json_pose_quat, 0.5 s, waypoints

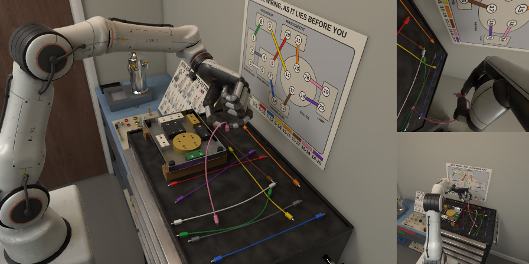R 602 -51 224, -41 -71 -57, 86 -51 0, 0, tips 26 53 154, 26 80 156, 9 64 89, -14 61 80, -31 59 72. Base. Camera 238 -651 740, 34 72 -60, 91 -42 0
{"arm": {"position": [0.602, -0.051, 0.224], "rotation": [0.232, 0.769, 0.439, -0.402], "gripper": 0.000, "thumb": [0.026, 0.053, 0.154], "index": [0.026, 0.080, 0.156], "middle": [0.009, 0.064, 0.089], "ring": [-0.014, 0.061, 0.080], "little": [-0.031, 0.059, 0.072]}, "base": [0.000, 0.000, 0.000]}

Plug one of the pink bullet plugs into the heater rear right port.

{"arm": {"position": [0.580, 0.051, 0.155], "rotation": [0.229, 0.770, 0.439, -0.403], "thumb": [0.026, 0.059, 0.152], "index": [0.027, 0.072, 0.153], "middle": [0.009, 0.064, 0.090], "ring": [-0.015, 0.061, 0.079], "little": [-0.031, 0.060, 0.073]}}
